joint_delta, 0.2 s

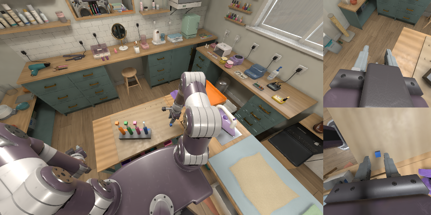R joints 24 16 60 86 29 22 50, 361 -279 112, 4 19 -98, 98 -21 0, 36. L joints 30 15 49 130 1 -69 -15, 365 364 217, 71 42 -57, 36 -91 -22, 44. Torso joints 860. Base. Camera 8 -31 866, 53 -25 -81, -42 -91 0

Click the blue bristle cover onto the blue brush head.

R522558536433538483428500 L501500500500500499500500 B500500500
